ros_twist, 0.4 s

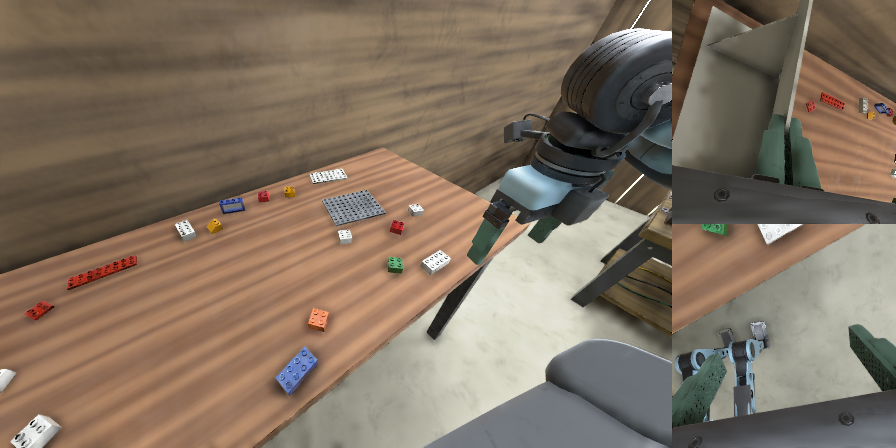R 362 -350 201, 1 0 -100, 0 -100 0, 110. L 457 720 314, 63 -25 -73, 22 -85 48, 3. Base. Head -20 42. Camera 223 -28 455, 70 -25 -67, -34 -94 0

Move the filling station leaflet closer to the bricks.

right_twist: {linear: {x: 0.000, y: 0.000, z: 0.000}, angular: {x: 0.00, y: 0.00, z: 0.00}}
right_gripper: {position: 0.110}
left_twist: {linear: {x: -0.001, y: 0.001, z: -0.081}, angular: {x: 0.00, y: -0.01, z: 0.00}}
left_gripper: {position: 0.000}
cmd_vel: {linear: {x: 0.000, y: 0.000}, angular: {z: 0.000}}
head: {pan: 0.00, tilt: 0.00}
